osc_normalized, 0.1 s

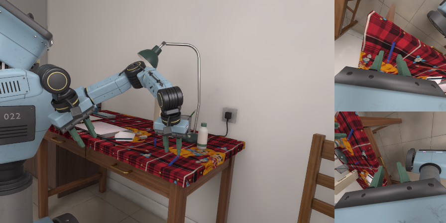R 359 145 119, -10 50 -86, 7 -86 -51, 36. L 473 420 64, -13 31 -94, -92 -39 -1, 36. Camera 981 -156 319, -68 72 -15, 71 70 7

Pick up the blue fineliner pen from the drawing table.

[0.002, 0.000, -0.005, 0.000, 0.000, 0.000, 0.34, 0.001, -0.001, -0.009, 0.000, 0.000, 0.000, 0.34]
